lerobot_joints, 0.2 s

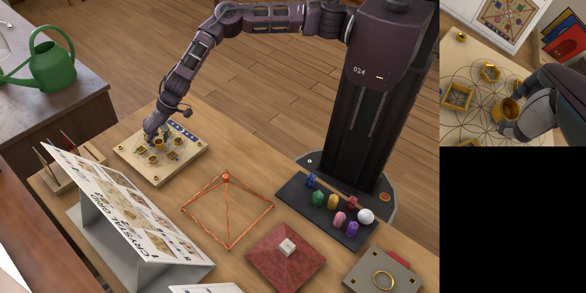R joints 97 61 -122 69 76 -38 47, 581 -461 38, 1 1 -100, 91 -42 0, 16, tips 13 20 104, 12 58 105, 5 38 53, -9 35 48, -18 35 43. Torso joints 572. Base. Camera 1073 186 881, -52 -42 -75, -59 81 -5
{"j1.pos": 97.2, "j2.pos": 61.2, "j3.pos": -121.6, "j4.pos": 68.7, "j5.pos": 75.6, "j6.pos": -37.6, "j7.pos": 46.7, "grip.pos": 19, "thumb_x.pos": 12.6, "thumb_y.pos": 19.7, "thumb_z.pos": 104.0, "index_x.pos": 12.2, "index_y.pos": 58.0, "index_z.pos": 104.8, "middle_x.pos": 5.3, "middle_y.pos": 37.7, "middle_z.pos": 52.9, "ring_x.pos": -8.8, "ring_y.pos": 35.3, "ring_z.pos": 47.5, "little_x.pos": -18.1, "little_y.pos": 34.6, "little_z.pos": 42.9, "t1.pos": 571.8, "forward.pos": 0.0, "left.pos": 0.0, "turn_left.pos": 0.0}

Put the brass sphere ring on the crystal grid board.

{"j1.pos": 96.4, "j2.pos": 61.1, "j3.pos": -121.6, "j4.pos": 68.5, "j5.pos": 75.3, "j6.pos": -36.8, "j7.pos": 47.2, "grip.pos": 0, "thumb_x.pos": 13.5, "thumb_y.pos": 32.9, "thumb_z.pos": 100.3, "index_x.pos": 14.2, "index_y.pos": 44.3, "index_z.pos": 101.0, "middle_x.pos": 5.3, "middle_y.pos": 37.7, "middle_z.pos": 52.9, "ring_x.pos": -9.0, "ring_y.pos": 35.5, "ring_z.pos": 47.3, "little_x.pos": -17.8, "little_y.pos": 34.6, "little_z.pos": 42.8, "t1.pos": 571.8, "forward.pos": 0.0, "left.pos": 0.0, "turn_left.pos": 0.0}
